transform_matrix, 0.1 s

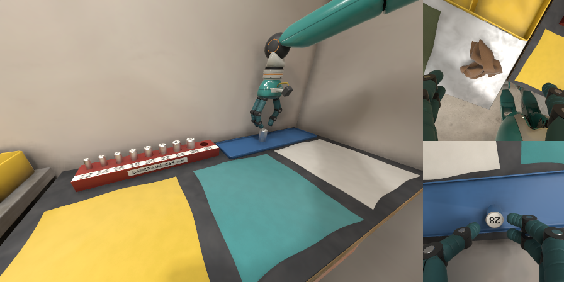R 379 -564 918, 0 0 -100, 40 92 0, 35, tips 0 -26 145, 12 26 147, -12 25 146. L 425 225 1142, 0 0 -100, 0 -100 0, 126, tips 0 75 145, 12 -74 147, -12 -74 147. Base. Head -46 25. Camera 172 -66 1076, 63 -65 -42, -72 -70 0
right matrix: -0.915 0.403 -0.004 0.379 0.403 0.915 -0.001 -0.564 0.003 -0.002 -1.000 0.918; gripper: 0.035; thumb: 0.000 -0.026 0.145; index: 0.012 0.026 0.147; middle: -0.012 0.025 0.146
left matrix: 1.000 0.000 -0.005 0.425 0.000 -1.000 -0.004 0.225 -0.005 0.004 -1.000 1.142; gripper: 0.126; thumb: 0.000 0.075 0.145; index: 0.012 -0.074 0.147; middle: -0.012 -0.074 0.147
base: 0.000 0.000 0.000
head: -0.801 0.435

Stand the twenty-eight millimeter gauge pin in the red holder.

right matrix: -0.915 0.403 -0.004 0.379 0.403 0.915 -0.001 -0.564 0.003 -0.003 -1.000 0.911; gripper: 0.028; thumb: 0.000 -0.020 0.144; index: 0.012 0.021 0.146; middle: -0.012 0.021 0.145
left matrix: 1.000 0.000 -0.005 0.425 0.000 -1.000 -0.004 0.224 -0.005 0.004 -1.000 1.142
